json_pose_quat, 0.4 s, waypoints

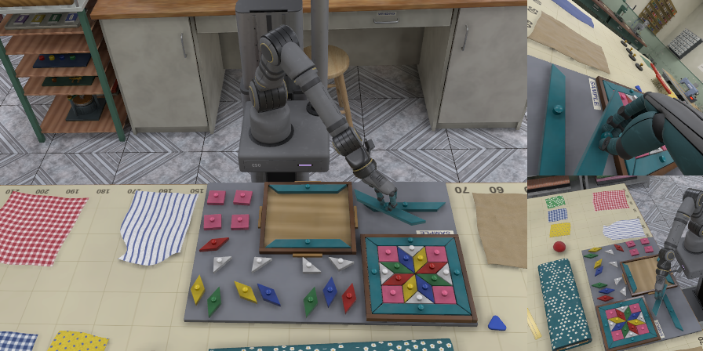R 414 339 84, 0 12 -99, 66 74 9, 7, tips 13 28 105, 21 47 106, 5 48 106. Base. Camera 1477 152 1270, -70 -9 -71, -6 100 -7
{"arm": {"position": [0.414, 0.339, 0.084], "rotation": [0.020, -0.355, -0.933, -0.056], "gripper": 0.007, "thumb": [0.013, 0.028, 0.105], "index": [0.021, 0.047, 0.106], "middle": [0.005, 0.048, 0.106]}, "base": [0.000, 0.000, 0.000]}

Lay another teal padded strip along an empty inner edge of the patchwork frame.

{"arm": {"position": [0.407, 0.276, 0.083], "rotation": [0.055, -0.571, -0.815, -0.079], "gripper": 0.000, "thumb": [0.013, 0.035, 0.103], "index": [0.020, 0.043, 0.105], "middle": [0.005, 0.045, 0.105]}}
